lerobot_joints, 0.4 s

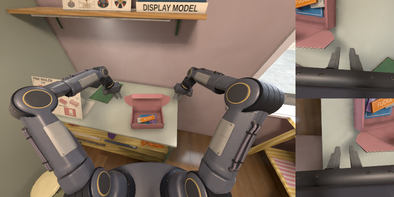R joints -3 33 -7 77 -1 64 -2, 560 -210 178, 8 27 -96, 0 96 27, 20. L joints 19 38 29 74 -25 69 13, 570 215 180, 8 -26 -96, 0 97 -26, 20. Torso joints 543. Base. Head 0 46. Camera 54 0 698, 70 0 -72, 0 -100 0
{"right_j1.pos": -3.3, "right_j2.pos": 33.5, "right_j3.pos": -7.0, "right_j4.pos": 77.1, "right_j5.pos": -0.5, "right_j6.pos": 64.4, "right_j7.pos": -2.2, "right_grip.pos": 18, "left_j1.pos": 18.8, "left_j2.pos": 37.6, "left_j3.pos": 29.3, "left_j4.pos": 74.0, "left_j5.pos": -24.5, "left_j6.pos": 69.1, "left_j7.pos": 12.8, "left_grip.pos": 19, "t1.pos": 543.1, "forward.pos": 0.0, "left.pos": 0.0, "turn_left.pos": 0.0, "pan.pos": 0.0, "tilt.pos": 45.9}

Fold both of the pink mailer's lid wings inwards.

{"right_j1.pos": -3.8, "right_j2.pos": 35.2, "right_j3.pos": -6.9, "right_j4.pos": 74.1, "right_j5.pos": -0.9, "right_j6.pos": 65.8, "right_j7.pos": -2.0, "right_grip.pos": 18, "left_j1.pos": 18.7, "left_j2.pos": 37.6, "left_j3.pos": 29.3, "left_j4.pos": 74.0, "left_j5.pos": -24.6, "left_j6.pos": 69.0, "left_j7.pos": 12.8, "left_grip.pos": 19, "t1.pos": 543.1, "forward.pos": 0.0, "left.pos": -0.1, "turn_left.pos": 0.0, "pan.pos": 0.0, "tilt.pos": 45.9}
